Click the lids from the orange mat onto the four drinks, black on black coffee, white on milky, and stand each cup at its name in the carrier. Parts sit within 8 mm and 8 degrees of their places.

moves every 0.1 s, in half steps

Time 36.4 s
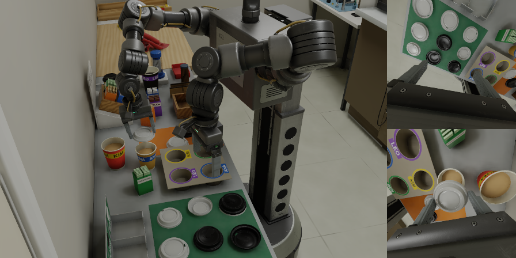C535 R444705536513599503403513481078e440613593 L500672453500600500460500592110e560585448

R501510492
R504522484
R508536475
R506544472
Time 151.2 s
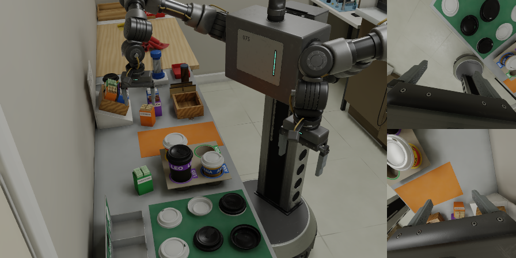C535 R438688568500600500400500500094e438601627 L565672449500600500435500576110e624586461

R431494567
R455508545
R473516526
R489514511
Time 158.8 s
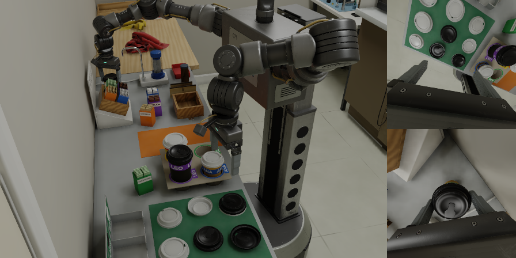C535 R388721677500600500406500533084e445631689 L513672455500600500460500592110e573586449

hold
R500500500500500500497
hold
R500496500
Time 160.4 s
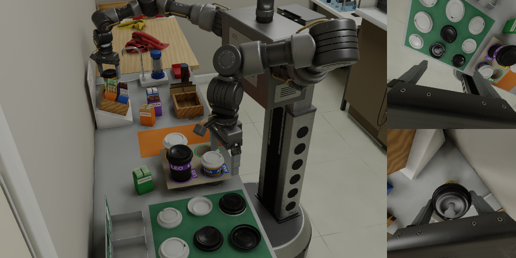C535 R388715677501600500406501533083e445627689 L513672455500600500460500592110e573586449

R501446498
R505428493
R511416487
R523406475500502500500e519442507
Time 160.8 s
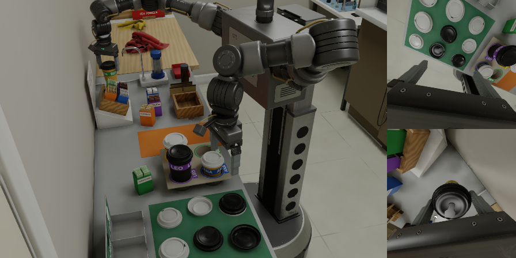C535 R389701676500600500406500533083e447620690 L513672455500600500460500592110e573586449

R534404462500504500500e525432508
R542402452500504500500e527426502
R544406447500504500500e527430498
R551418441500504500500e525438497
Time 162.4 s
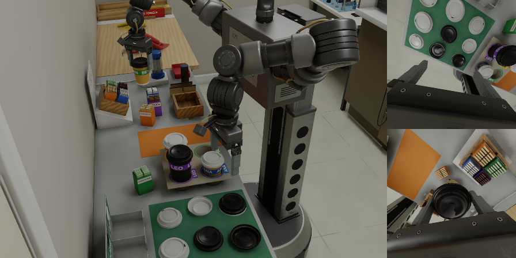C535 R439676617499600501412499547083e453591675 L513672454500600500460500592110e573586449

R575522411498506499500e481492417
R574522409499506497500e482494409
R574522409499506497500e487494402
R576522409498506499500e489500397
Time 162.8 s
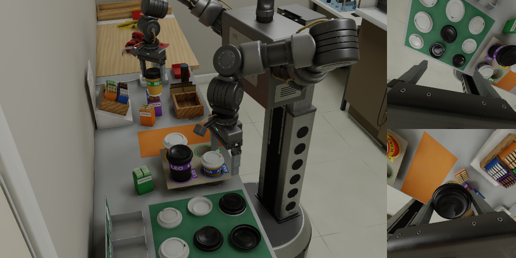C535 R453680599500600501414500551083e449589657 L513672454500600500460500592110e573586449

R575520411498506499500e490508393
R575520411498506499500
R575520413500506500500
R575520413500506500500
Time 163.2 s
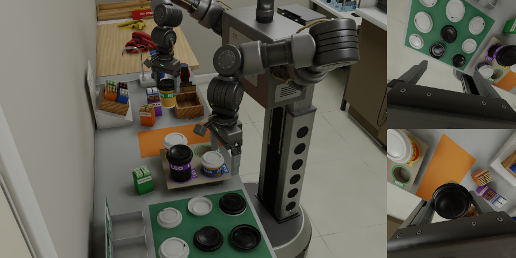C535 R468685582500600500417499555083e449590634 L513672455500600500460500592110e573586449

R575520413498506499500
R575520413498506499500
R574520415501506498500e536512392
R572520414500506500500e546510393
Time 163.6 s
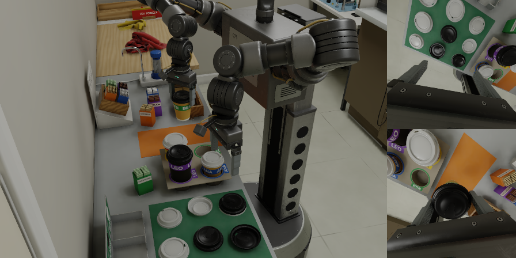C535 R483689564500600501419500559083e454593611 L513672454500600500460500592110e573586449

R574520415498506499500e550514399
R569518422498506499500
R563516428498506499500
R549516442
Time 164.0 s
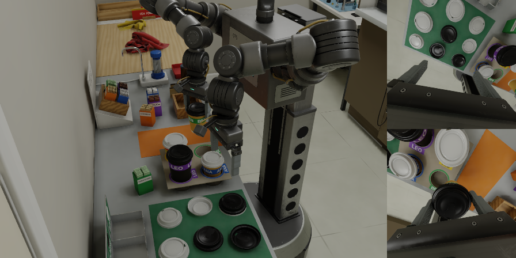C535 R497693548500600500422500562083e464596592 L513672454500600500460500592110e573586449

R540518453500502500500
R528522468500502500500
R519524479
R508526490
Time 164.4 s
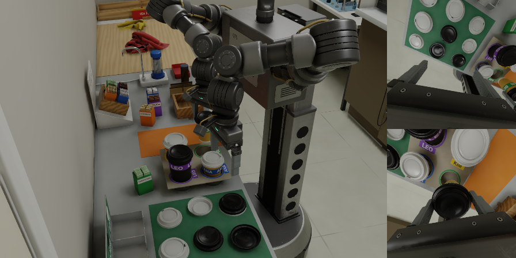C535 R503698540500600501423500563083e469600584 L513672454500600500460500592110e573586449

R503524497
R499522502
R499516502
R500510500
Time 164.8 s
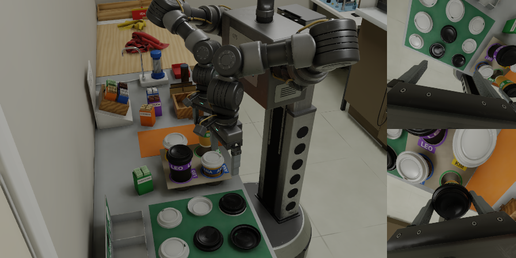C535 R503702540500600500423500563083e469604582 L513672454500600500460500592110e573586449

R502504501
R500502500
hold
hold
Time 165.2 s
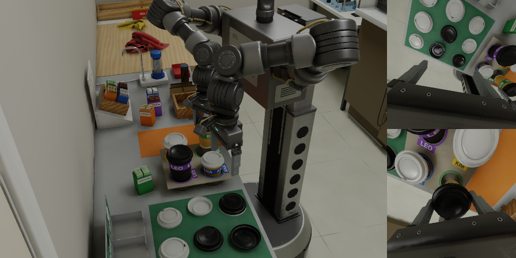C535 R504703540500600500423500563083e469604581 L513672454500600500460500592110e573586449

hold
hold
R497508497
R492520493
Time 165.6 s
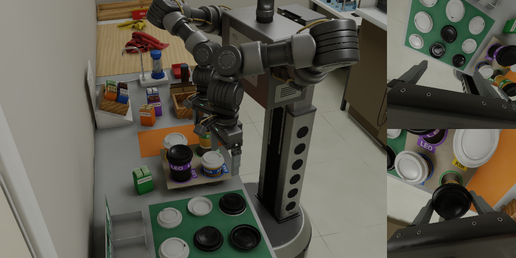C535 R503704539500600500423500563083e468605581 L513672454500600500460500592110e573586449

R491538490
R493550491
R496552494
R499546497e501530486
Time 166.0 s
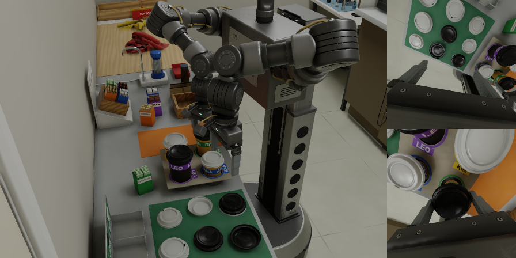C535 R502713538500600500423500563083e468612578 L513672454500600500460500592110e573586449

R500536500e502522490
R501530503e501520492
R500520500
R500514500
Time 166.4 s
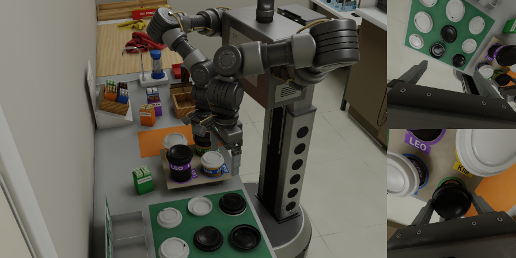C535 R502719538500600500423500563083e468616577 L513672454500600500460500592110e573586449

hold
R501504503500500500511
hold
hold
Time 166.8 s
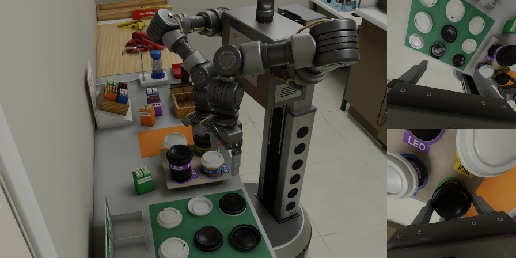C535 R502720538500600500423500563087e468617576 L513672454500600500460500592110e573586449

hold
hold
hold
R500480500
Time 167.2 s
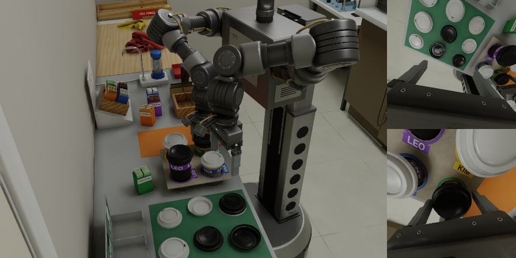C535 R502721538500600500423500563094e468617576 L513672454500600500460500592110e573586449

R500458500
R500430500
R500412500
R500406500
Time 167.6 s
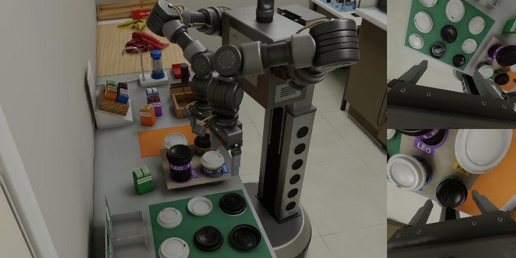C535 R502708537500600500423500563094e468608580 L513672454500600500460500592110e573586449

R499412502
R500434500
R500456500e509464514
R500478500
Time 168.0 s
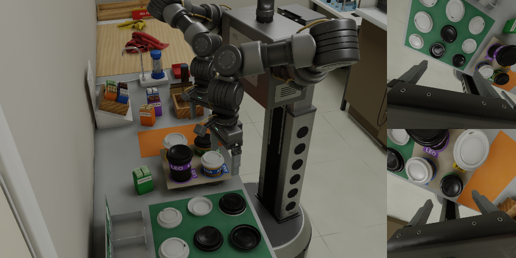C535 R502694538500600500423500563094e470598584 L513672454500600500460500592110e573586449

hold
hold
hold
hold
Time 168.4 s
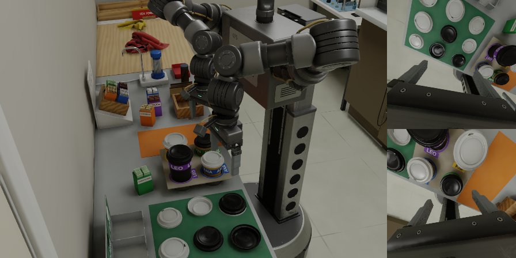C535 R502693538500600500423500563094e470597584 L513672454500600500460500592110e573586449

hold
R499500502
hold
hold
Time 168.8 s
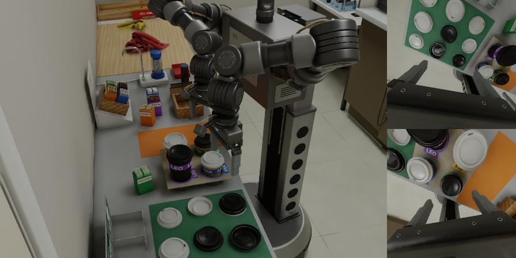C535 R502693538500600500423500563094e470597584 L513672454500600500460500592110e573586449

hold
hold
hold
hold
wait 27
done
